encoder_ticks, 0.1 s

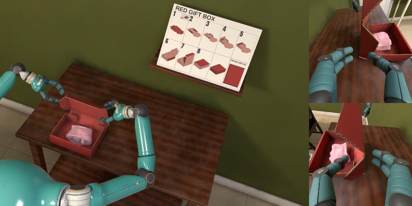R joints 82 58 -15 91 106 -81 39, 593 -125 155, 11 82 -57, 99 -2 16, 56, tips 0 -37 145, 12 36 146, -12 36 146. L joints 80 54 -11 84 107 -84 31, 607 136 142, 8 -86 -50, -99 0 -16, 35, tips 0 27 146, 12 -26 147, -12 -25 147. Torso joints 298. Base. Camera -385 -546 1455, 66 12 -74, 32 -94 13
2979,2706,1883,3078,3252,1121,2494,56,0,-37,145,12,36,146,-12,36,146,2955,2666,1923,3003,3270,1096,2402,35,0,27,146,12,-26,147,-12,-25,147,298,0,0,2048

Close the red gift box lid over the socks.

2997,2688,1867,3063,3238,1127,2496,56,0,-37,145,12,36,146,-12,36,146,2955,2666,1923,3003,3270,1096,2402,36,0,27,146,12,-26,147,-12,-26,147,298,0,0,2048
